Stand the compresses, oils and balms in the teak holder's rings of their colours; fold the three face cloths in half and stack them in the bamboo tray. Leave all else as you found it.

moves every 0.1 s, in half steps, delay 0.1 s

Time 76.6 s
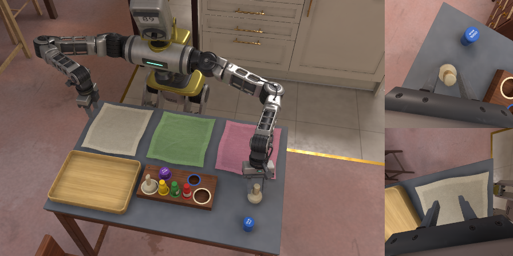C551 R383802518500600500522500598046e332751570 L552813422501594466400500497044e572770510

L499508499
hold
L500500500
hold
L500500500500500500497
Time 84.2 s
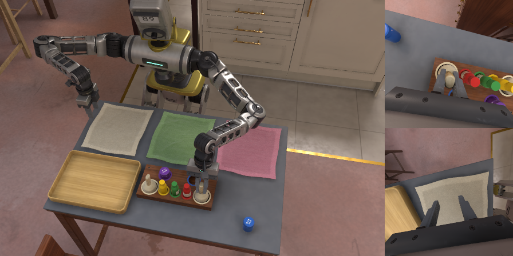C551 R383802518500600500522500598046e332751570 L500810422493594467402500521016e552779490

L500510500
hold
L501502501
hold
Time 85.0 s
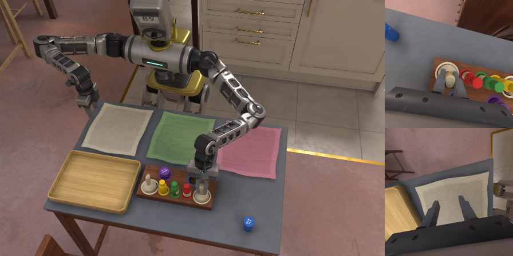C551 R383802518500600500522500598046e332751570 L500811422492594466402500521042e552779490

hold
hold
hold
L500488503
L500474503
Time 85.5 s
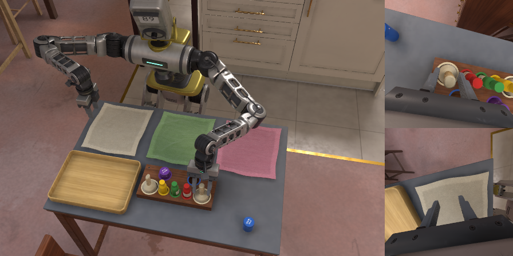C551 R383802518500600500522500598046e332751570 L500810422492594466402500521043e553779490

L501456504501500499500
L504446504
L517444498500498500500
L532454487499494499500
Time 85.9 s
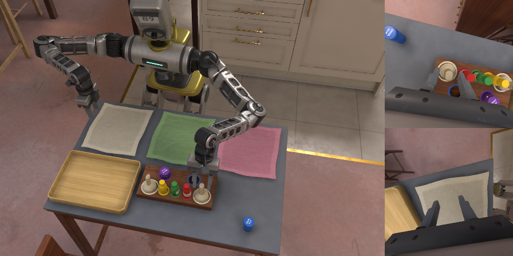C551 R383802518500600500522500598046e332751570 L502799422493594466402500520043e552775489

L551476472499488499500
L567496460497482500500
L577508453497480500500
L578510452497480500500
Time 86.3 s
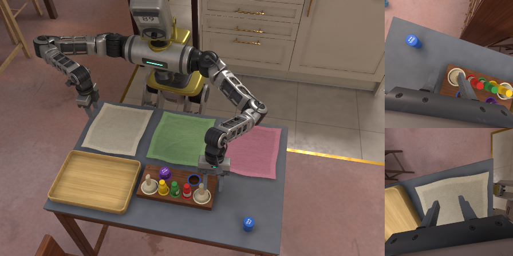C551 R383802518500600500522500598046e332751570 L515797415497593465400500509043e553773490

L577512451497480500500
L577514451497480500500
L571522453497484500500e496494496
L565532456497486500500e492496491
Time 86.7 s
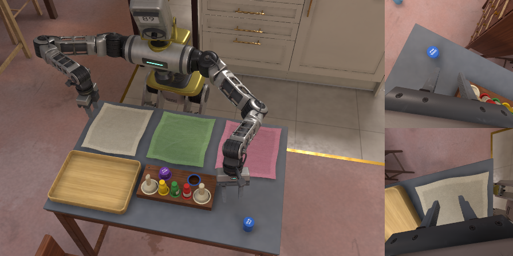C551 R383802518500600500522500598046e332751570 L531801404502593463400500495043e553773489

L555540463499488499500e489504494
L544540468499490499500e486504491
L531532477500494500500
L522522485500496500500
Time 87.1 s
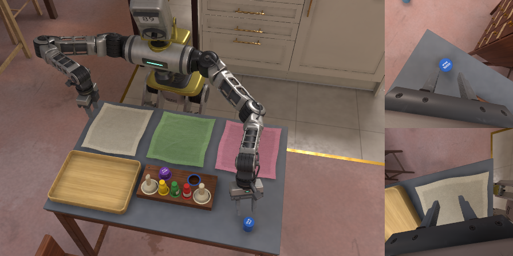C551 R383802518500600500522500598046e332751570 L541809397505593463401500488043e550773487

L510512493
hold
hold
hold
L500500500500498500516
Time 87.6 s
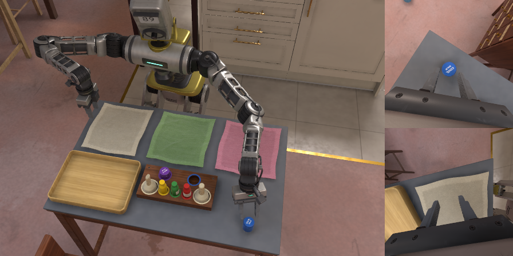C551 R383802518500600500522500598046e332751570 L542810397505593463401500487043e549773487

L500504497
L500508497
L500510497
L500512497
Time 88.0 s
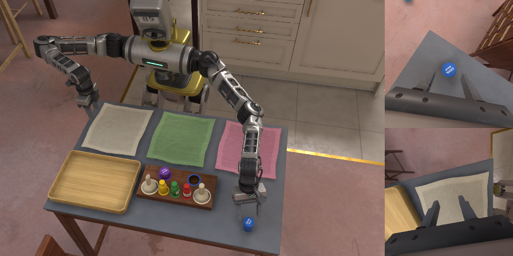C551 R383802518500600500522500598046e332751570 L542811396505593463401500487059e549774487

L500512497
L502512496
L502510496
L500510497
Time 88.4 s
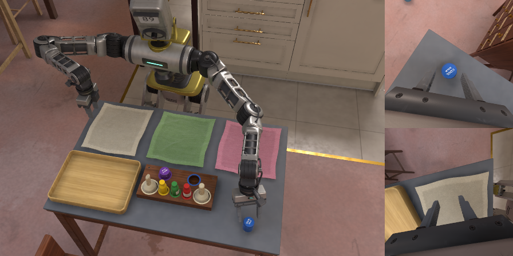C551 R383802518500600500522500598046e332751570 L543814395505593463401500486059e548775486

L500512497
L500512497
L499510496
L502510496
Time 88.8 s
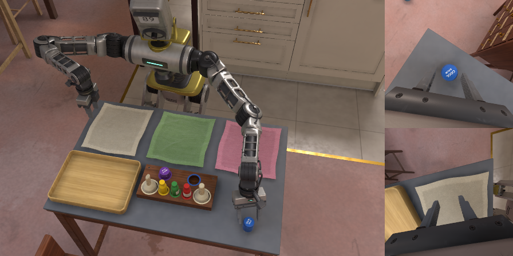C551 R383802518500600500522500598046e332751570 L543817395505593463401500487059e547775486

L502510496
L500512497
L500510497
L502510496
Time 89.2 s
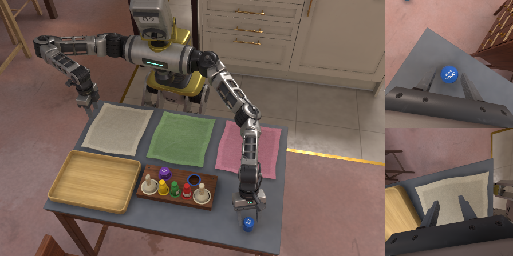C551 R383802518500600500522500598046e332751570 L543819394505593463401500486059e546776486

L502510496499500501500
L500512497
L500510497
L499506499
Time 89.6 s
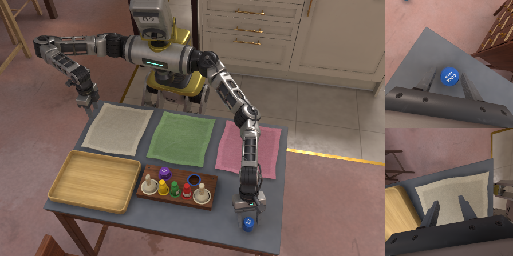C551 R383802518500600500522500598046e332751570 L543821393505593463401500486059e545777485

hold
hold
hold
L500500500500500500497
L500500500500500500497
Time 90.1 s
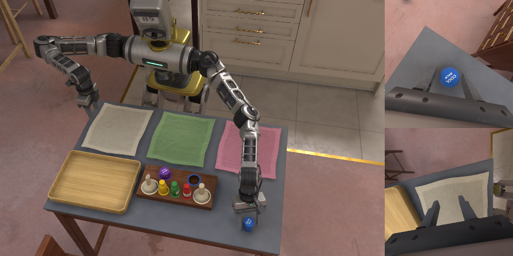C551 R383802518500600500522500598046e332751570 L543821393505593463401500487056e545777485

L500500500500500500497
hold
L500500500500500500497
hold
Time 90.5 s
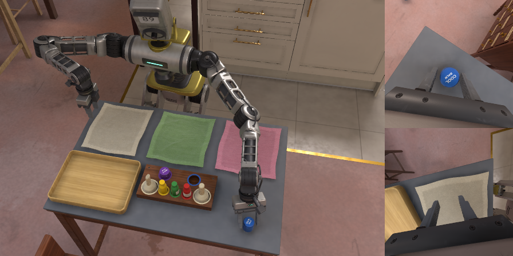C551 R383802518500600500522500598046e332751570 L543821393505593463401500486050e545777485

L500500500500500500497
hold
L500500500500500500497
hold
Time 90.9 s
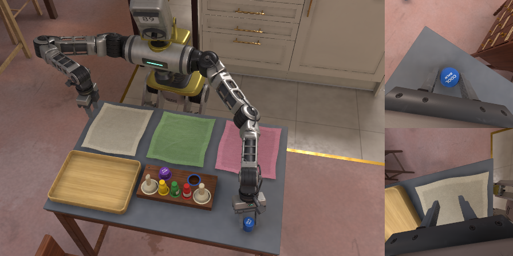C551 R383802518500600500522500598046e332751570 L543821393505593463401500487044e545777485

L500500500500500500497
hold
L500500500500500500497
hold
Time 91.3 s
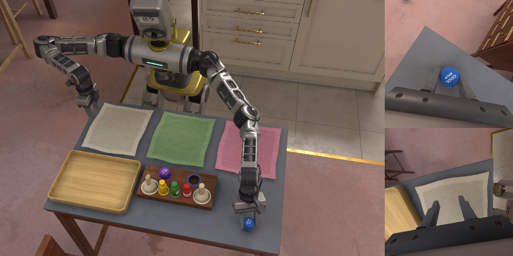C551 R383802518500600500522500598046e332751570 L543821393505593463401500487039e545777485

L501500499500500500497
hold
L500500500500500500497
L500500500500500500497
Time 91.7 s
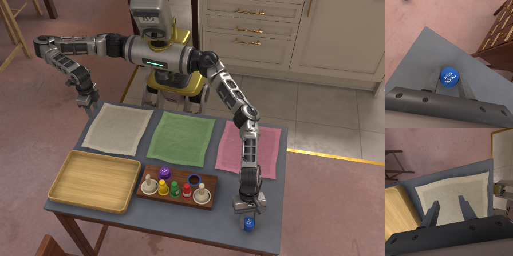C551 R383802518500600500522500598046e332751570 L543821393505593463401500487039e545777485

L500500500500500500497
L500500500500500500497
L500500500500500500497
L500498500500500500497
L498488504500500500497
L497472508500500500497
L494456514500500500497
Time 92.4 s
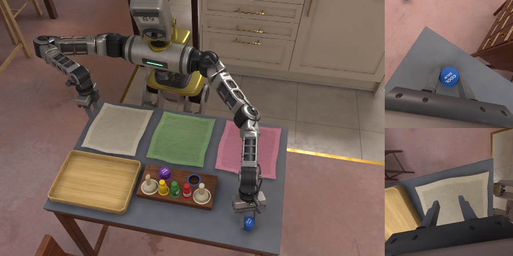C551 R383802518500600500522500598046e332751570 L542818394505593463401500486039e547776486

L489446524500502500497
L479448542500506500497
L467458561500510500497
L457476578500514500497
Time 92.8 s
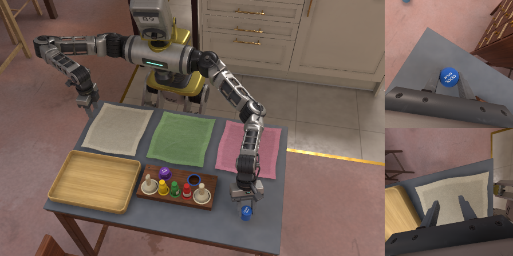C551 R383802518500600500522500598046e332751570 L538808402504593462400500491039e554775491

L453488585500516500497
L448494589503518500497e549488544
L447494590503518500497e544488544
L446494586501516501500e534490537
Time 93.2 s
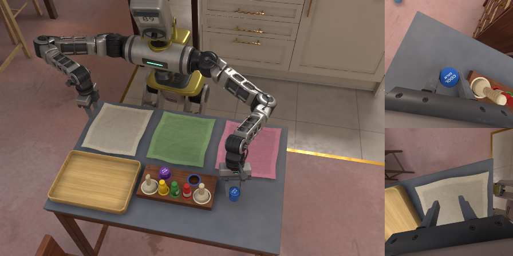C551 R383802518500600500522500598046e332751570 L527806421500593462400501503039e565774501

L440498580501516501500e524488526
L428502567501516501500e508496509
L417504552501514501500e489508488
L409508538503514500500e474520472
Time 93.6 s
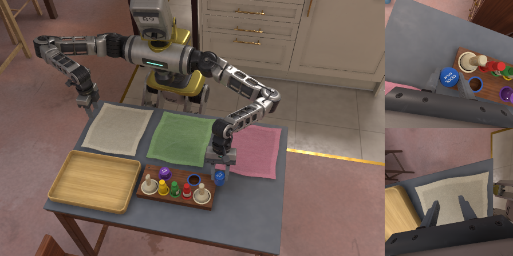C551 R383801518500600500522500598046e332751570 L510806437495593463401500515039e567773503

L407512529500512500500
L420520520500510500500
L439528513
L459528505
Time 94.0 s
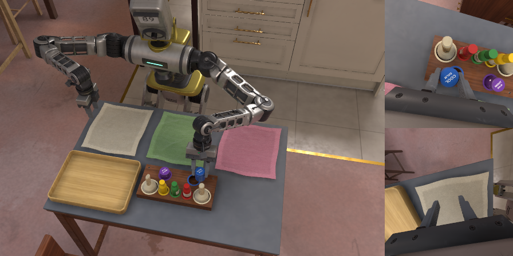C551 R383802518500600500522500598046e332751570 L496810440493593463402501521039e560778496

L474522502
L487512501
L496504501500502500500
L500500500
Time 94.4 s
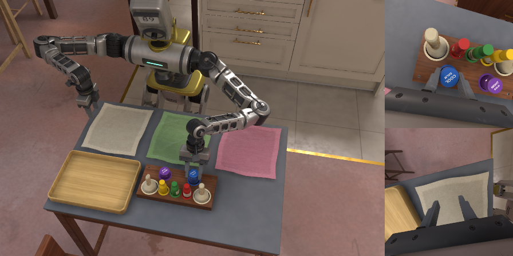C551 R383802518500600500522500598046e332751570 L492813441492593464402500521039e557780495

hold
hold
L501502499
L503506500499498501500
L503510500
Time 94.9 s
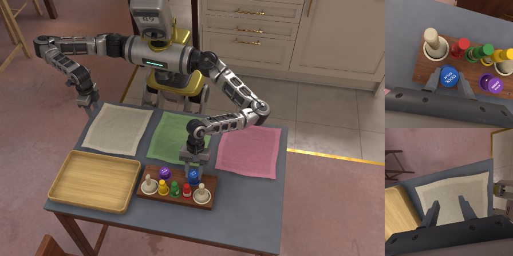C551 R383802518500600500522500598046e332751570 L492814440492593463402500521039e558780495

L500510500
L500512500
L499510501
L500510500
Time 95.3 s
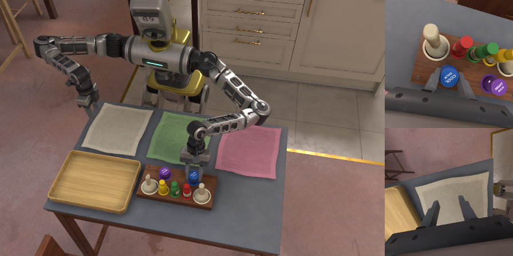C551 R383802518500600500522500598046e332751570 L493816441492593463402500521039e558781496

L500510500
L500510500
L500510500
L500510500
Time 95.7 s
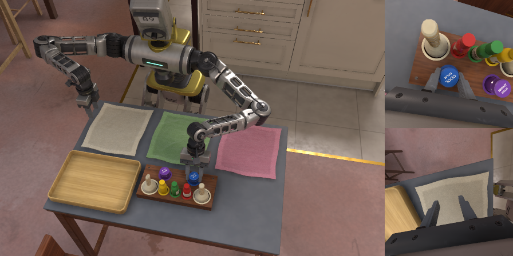C551 R383802518500600500522500598046e332751570 L493819440492593463402500521039e558781496

L500510500
hold
L500500500
hold
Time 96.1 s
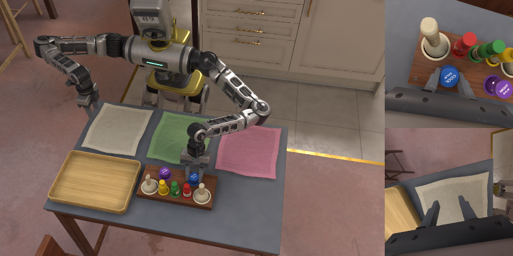C551 R383802518500600500522500598046e332751570 L492819440492592463402500521039e558782496

hold
L500500500500500500497
L500500500500500500497
L500500500500500500497
L500500500500500500513
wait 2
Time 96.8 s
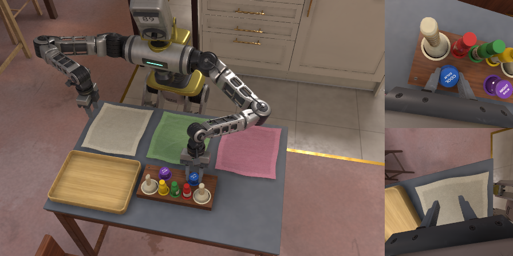C551 R383802518500600500522500598046e332751570 L492819440492592463402500521052e558782496

hold
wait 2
R500500500500500500506 L500488503
L500472506503502500500
L500454511
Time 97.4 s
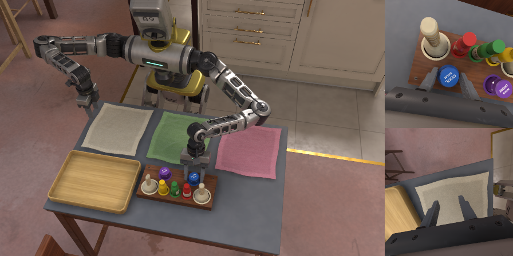C551 R383802518500600500522500598052e332751570 L492816441492593464402500521052e558781496

L498446515500502500500
L491448525503510497500
R500502500 L479458536507522496500
L469470543507530496500
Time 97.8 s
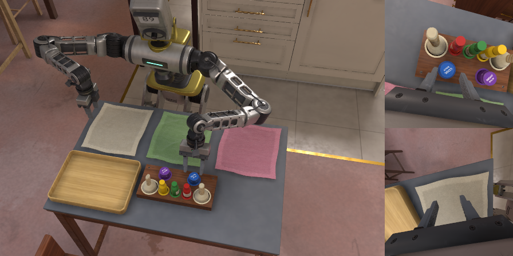C551 R383802518500600500522500598052e332751570 L491806445491594466404500527052e557778494

R499502501 L464482547509532495500
R499502501500502500500 L461488549509532495500
L458490549509534495500
R501502501 L461490549510534493500
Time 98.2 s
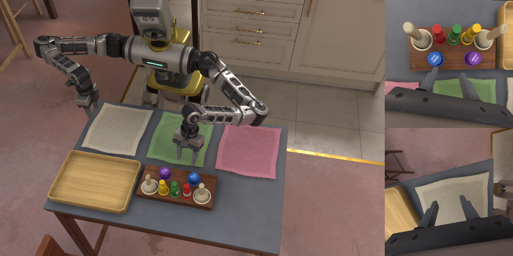C551 R382802519500600500522500597052e332752570 L483802456487596474413502549052e553778490

L463490548510534493500e475484479
R500504500 L461490549509532495500e480476481
L460490551509532495500e475474479
R499504501 L458494552509534495500e470478479
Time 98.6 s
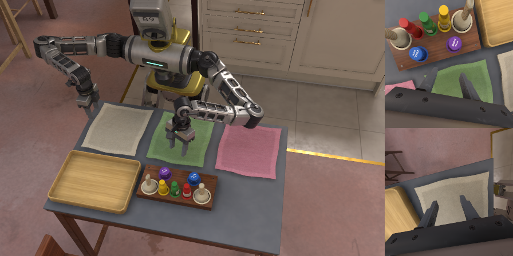C551 R383803519500600500522500597052e332752570 L475800466486598484428501569052e547773486

R499506501 L456498552509534495500e463478477
R500510503 L450506552506534495500e460480477
R498512504 L447512552503534494500e449488477
R498512504 L444516554502534493500e442486475
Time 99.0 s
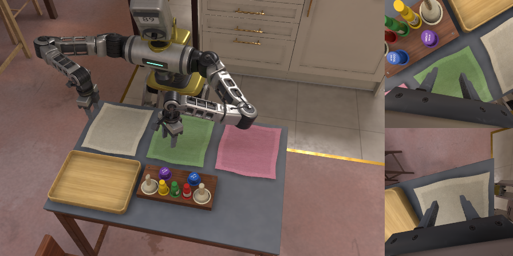C551 R382804519500600500522500597052e332752571 L464800478488599492448500585052e538770481

R498514504 L441518554502534493500e434484476
R498512504 L443516553502534493500e431490479
R500512503 L444516554503534492500
R500514503 L444518554503534492500
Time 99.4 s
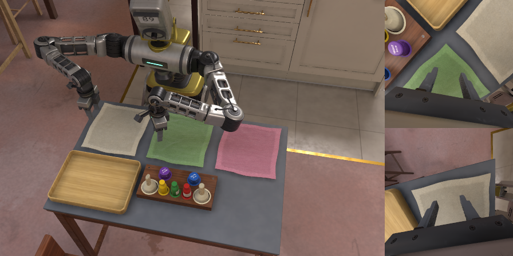C551 R382807520500600500522500597052e332754572 L452804489492600496472502596052e523768476

R498512504 L443516553503534494500e420492493
R498514504 L443518553503534494500e425480496
R498516504 L444520552502532493500e419486501
R498526504 L447530549503532494500
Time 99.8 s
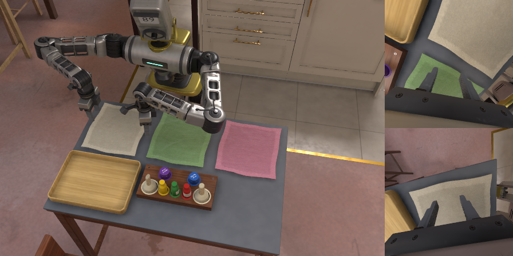C551 R382810521500600500522500597052e331755573 L440808501497600499497501600052e505765475

R500534503 L453540543502530496500
R500544503 L465550533501526499500
R499550501 L474554522500520500500
R499542501 L482546513500512500500
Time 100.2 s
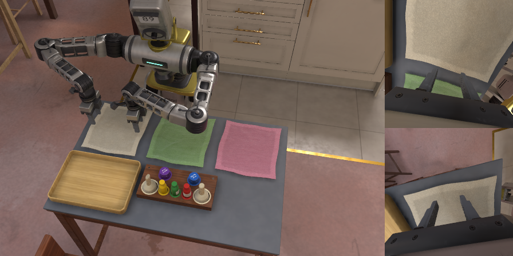C551 R382820521500600500522500597052e331758573 L430819510500600500520499598052e494770477

R500530500 L488534511500508500500
R500516500 L494518505
hold
hold
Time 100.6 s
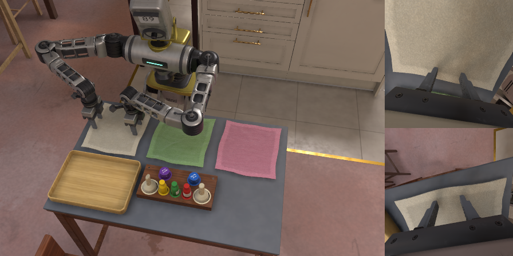C551 R382824522500600500522500597052e331760572 L428823511500600500523499597052e492773478

hold
R500502500500502500500 L501504499
R500508500 L499508496500500503500
R500514500 L499510496
R500516500 L499508499
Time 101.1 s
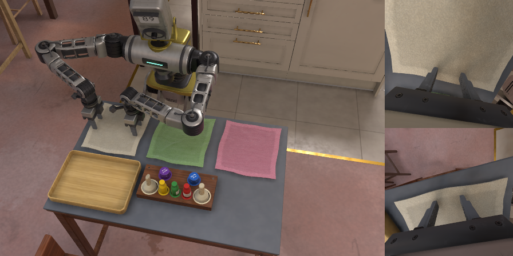C551 R382825521500600500523500597052e331761572 L428825510499600500523500597052e493774477

R500512500 L500506500
R500508500 L500506500
R500506500
R500506500
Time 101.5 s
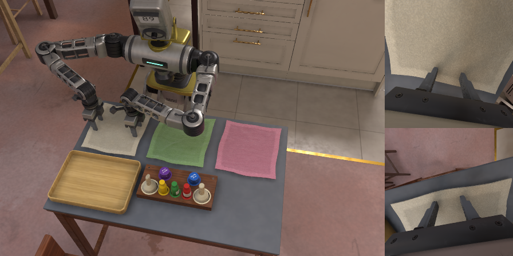C551 R382827522500600500523500597052e331761572 L428826510499600500523500597052e493774478

L500502500
hold
L500502500
hold
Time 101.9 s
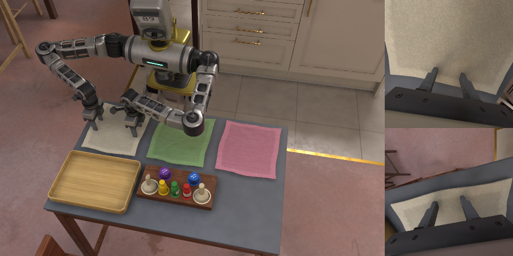C551 R382827522500600500523500597052e331761572 L428826510499600500523500597052e493774478

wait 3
L500502500
L500504500
hold
L500504500
hold
hold
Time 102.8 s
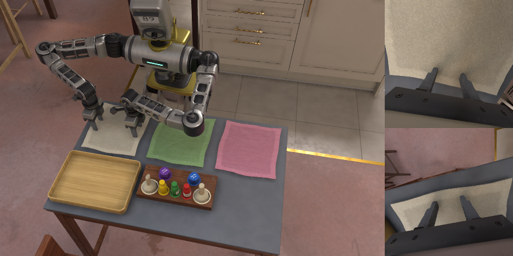C551 R382827522500600500523500597052e331761572 L428827510499600500523500597052e493775478

L500504500
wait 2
R500506500500500500494 L500504500500500500494
hold
R500506500500500500494 L500504500500500500494
hold
R500506500501500499494 L499504499500500500494
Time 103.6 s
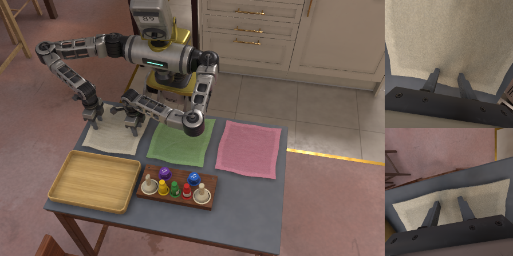C551 R382827522500600500523501597042e331761572 L428827511499600500523500597043e493775478

hold
R500506500500500500494 L499504499500500500494
hold
R499506501500500500494 L500504500500500500494
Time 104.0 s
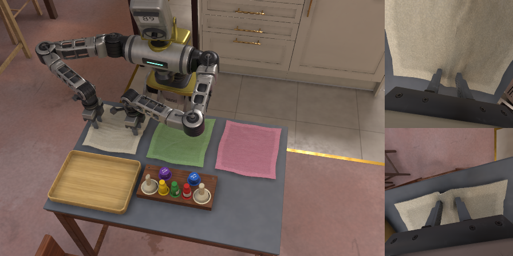C551 R382827521500600500523500597032e331761572 L428827510499600500523500597032e493775478

hold
R500506500500500500494 L500504500500500500494
hold
R500506500501500499494 L500504500500500500494
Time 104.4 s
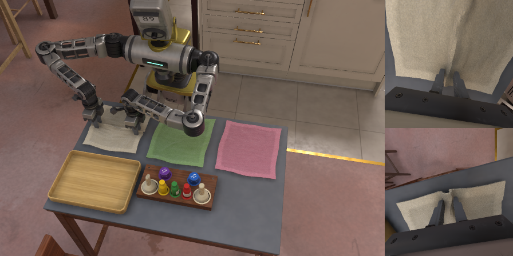C551 R382827521500600499523501597022e331761572 L428827511499600500523500597021e493775478

hold
R499506501500500500494 L499504499500500500494
hold
R499506501501500501496 L499504499501500499497
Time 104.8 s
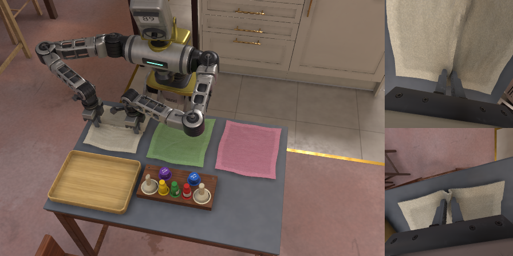C551 R382827521500600499523501597012e331761572 L428827511499600500523500597011e493775478

hold
R500506500501500499497 L500504500500500500497
hold
R500506500500500500500
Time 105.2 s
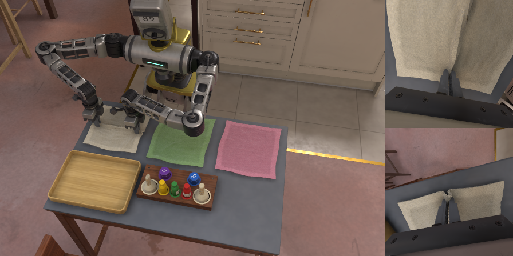C551 R382827522500600500523500597005e331761572 L428827510499600500523500597004e493775478

hold
hold
hold
R500500500 L500498500
R500492500 L500490500
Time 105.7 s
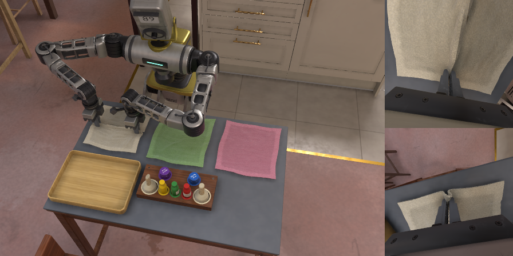C551 R382827522500600500523500597005e331761572 L428827510499600500523500597004e493775478

R500482500 L500480500
R499472501 L500472500499500499500
R500462500 L500464500
R500458500 L499458501
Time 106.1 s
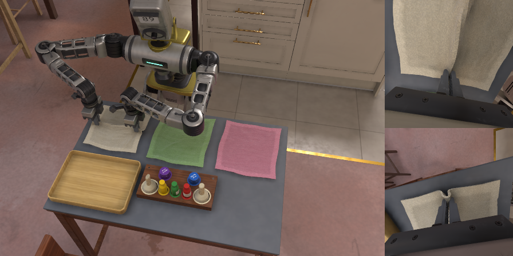C551 R382822522500600500523500597005e331759573 L428822510499600500523500597004e492772477

R500456500 L500454500
R500456500 L500456500
R499456499 L500456500
R500456500 L500456500
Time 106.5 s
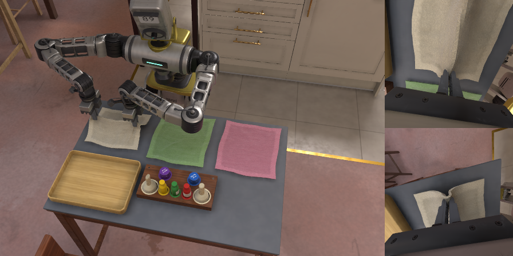C551 R382812522500600500523500597005e331756573 L428812510499600500523500597004e492767477

R500456500e500492500 L500456500e497458500
R500456500e503480500 L500456500e500446500
R500458500 L500456500e500452503
R500456500 L500456500
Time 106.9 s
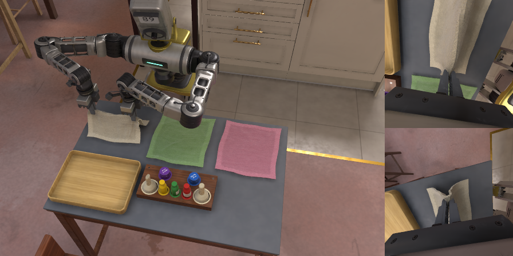C551 R381803522500600500523500597005e332753573 L428802510500600500523500597004e491757477

R500456500 L500456500e497462506
R499456499 L500456500500500497500e498452507
R500462500 L500462500e503458506
R500468500 L499468499
